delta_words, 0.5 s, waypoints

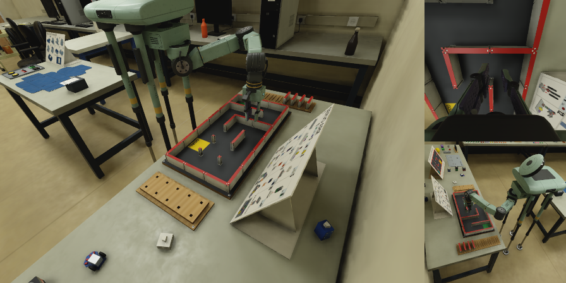R 146 522 793, 0 100 0, 82 0 -57, 25. Base. Camera 1382, -5 64 77, 100 7 0

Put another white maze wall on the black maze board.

R right 121 away 139 tipaway 0 B500500500
